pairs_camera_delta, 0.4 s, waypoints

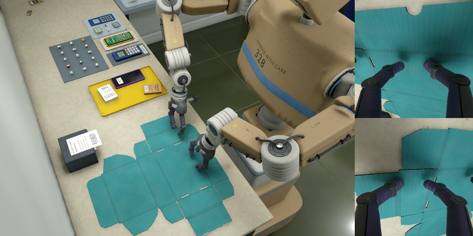R -3 44 1287, -6 84 55, 48 50 -72, 32, tips 0 -25 146, 0 24 146. L 66 155 1197, -28 49 82, 39 84 -37, 32, tips 0 25 146, 0 -24 147. Base. Camera 1053, 2 -63 -78

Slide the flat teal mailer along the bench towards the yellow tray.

R: position x=+2 y=-30 z=+33 rotation rx=+0.3 ry=+0.5 rz=-0.3 grip=+16 thumb thumb_x=+0 thumb_y=-16 thumb_z=+3 index index_x=+0 index_y=+0 index_z=+0 | L: position x=+3 y=-28 z=+33 rotation rx=+1.2 ry=+0.1 rz=+0.0 grip=+6 thumb thumb_x=+0 thumb_y=+5 thumb_z=+1 index index_x=+0 index_y=-1 index_z=+0 | base forward=+0 left=+0 turn_left=+0.0
